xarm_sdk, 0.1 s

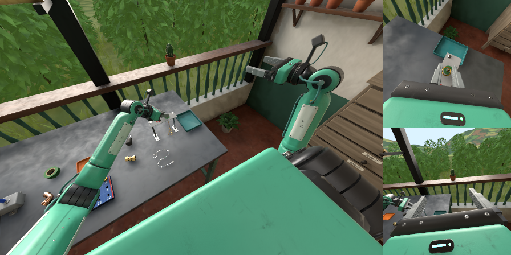R 449 -510 1245, 97 20 -12, 20 -98 4, 110. L 659 -151 957, 25 -68 -69, -94 -34 0, 24. Camera 122 -39 1470, 56 -30 -77, -47 -88 0
right.set_servo_cartesian([448.7, -509.6, 1244.8, 162.8, -83.1, 28.8])
right.set_gripper_position(850)
left.set_servo_cartesian([658.7, -151.3, 957.0, -179.9, -46.2, -70.0])
left.set_gripper_position(182)

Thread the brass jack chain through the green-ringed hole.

right.set_servo_cartesian([448.7, -509.4, 1244.8, 162.2, -83.1, 29.4])
left.set_servo_cartesian([658.5, -151.7, 951.2, -180.0, -46.2, -70.0])
left.set_gripper_position(160)
